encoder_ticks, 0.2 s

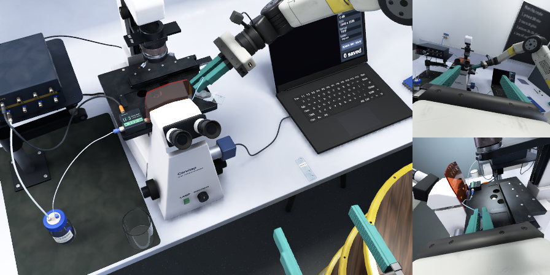R joints 1 43 -26 92 89 62 52, 769 -160 1009, 57 68 -47, 76 -65 -1, 8. L joints 47 -2 -5 135 71 91 41, 427 216 1212, 60 -79 -9, -80 -61 4, 110. Camera 492 512 1791, 21 -55 -81, -93 -35 0
2056,2538,1757,3097,3063,2758,2636,8,2585,2027,1993,3584,2858,3086,2520,110

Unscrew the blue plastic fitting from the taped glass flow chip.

2099,2607,1768,2952,2958,2884,2669,5,2585,2027,1993,3584,2857,3086,2520,110
